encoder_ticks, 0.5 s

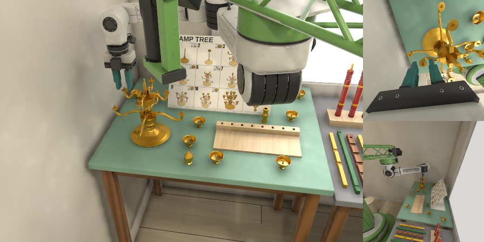R joints 24 94 -96 78 -84 85 92, 853 161 211, -2 1 -100, -63 -78 1, 29. Torso joints 416. Base. Camera -120 425 765, 73 -36 -59, -47 -88 -4
2326,3118,955,2936,1096,3019,3094,29,416,0,0,2048

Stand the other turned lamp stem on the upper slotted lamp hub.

2458,3151,978,2958,1121,3047,2990,29,416,0,0,2048
